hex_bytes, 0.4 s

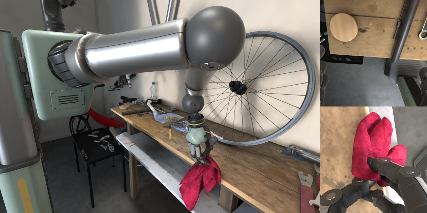R 171 371 558, 23 97 -1, -86 20 -47, 0, tips 0 -4 142, 23 -4 143, 0 13 150, -23 -16 138. L -266 190 1275, 0 100 0, 59 0 -81, 126, tips 0 76 145, 23 -74 147, 0 -74 147, -23 -74 147. Camera 404, 0 27 96, 100 -1 0

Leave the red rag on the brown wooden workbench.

7916358CD82B7FA80AFFF8008008008008008008008008008008008007EE7F67FD8008007FF000800800800800800800800800800800800800
